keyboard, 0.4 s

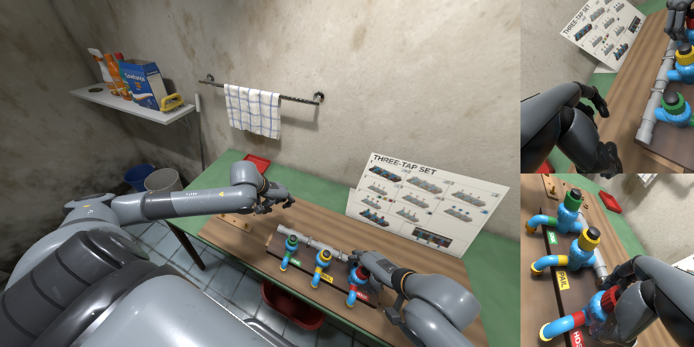R 306 595 166, 0 100 0, -25 0 97, 49, tips 17 14 123, 26 79 125, 6 79 124, -13 41 66. L 58 522 360, 0 100 0, -90 0 -43, 22, tips 17 -20 108, 26 -73 109, 6 -44 75, -13 -40 66. Base. Camera 701, 0 69 72, 100 0 0

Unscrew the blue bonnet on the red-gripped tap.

R> d1 f1 s1 e48 x1 L> x1
